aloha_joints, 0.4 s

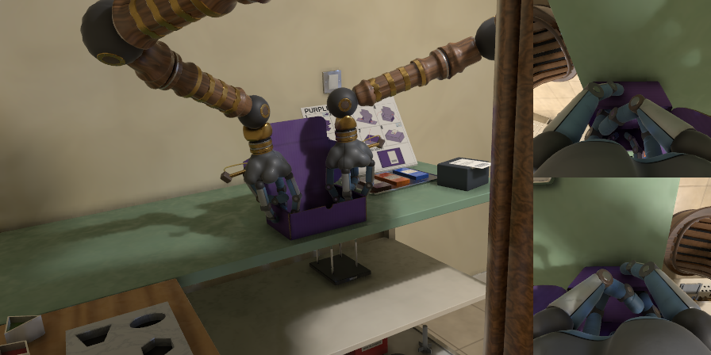R joints 34 74 -109 95 69 -78 -67, 652 -133 891, 0 -10 -100, -69 72 -7, 0, tips 0 30 119, 7 2 177, -1 33 179, -29 5 180. L joints 35 83 -117 97 83 -57 -73, 657 112 900, 0 -13 -99, 72 69 -9, 0, tips 0 -35 122, 9 0 178, -3 -38 184, -37 -3 184. Torso joints 465. Base. Camera -370 563 1299, 89 -38 -25, -41 -91 -9
[0.618, 1.452, -2.044, 1.686, 1.444, -1.001, -1.266, 0.00, 0.000, -0.035, 0.122, 0.009, 0.000, 0.178, -0.003, -0.038, 0.184, -0.037, -0.003, 0.184, 0.600, 1.290, -1.901, 1.666, 1.201, -1.369, -1.162, 0.00, 0.000, 0.030, 0.119, 0.007, 0.002, 0.177, -0.001, 0.033, 0.179, -0.029, 0.005, 0.180, 0.465, 0.000, 0.000, 0.000]

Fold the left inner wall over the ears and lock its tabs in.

[0.619, 1.454, -2.048, 1.683, 1.442, -1.006, -1.266, 0.00, 0.000, -0.034, 0.121, 0.008, 0.000, 0.177, 0.002, -0.024, 0.179, -0.025, 0.001, 0.180, 0.601, 1.290, -1.906, 1.662, 1.200, -1.374, -1.163, 0.00, 0.000, 0.033, 0.121, 0.007, 0.001, 0.177, 0.003, 0.023, 0.177, -0.022, -0.005, 0.177, 0.464, 0.000, 0.000, 0.000]
